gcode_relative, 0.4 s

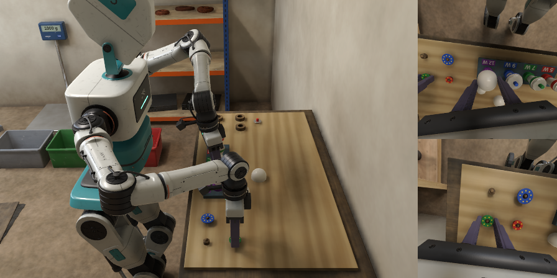R 475 -358 35, 0 -1 -100, -6 100 -1, 35. L 407 -123 112, 13 4 -99, -33 95 -1, 58. Base. Camera 518 -1183 900, -11 84 -53, 99 10 -4

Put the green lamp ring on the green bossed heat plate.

T1 G91 G1 X0.0 Y0.0 Z1.6 A0.0 B0.0 C0.0 S32.7
T2 G91 G1 X-0.1 Y-0.1 Z2.2 A0.0 B0.0 C0.0 S69.0
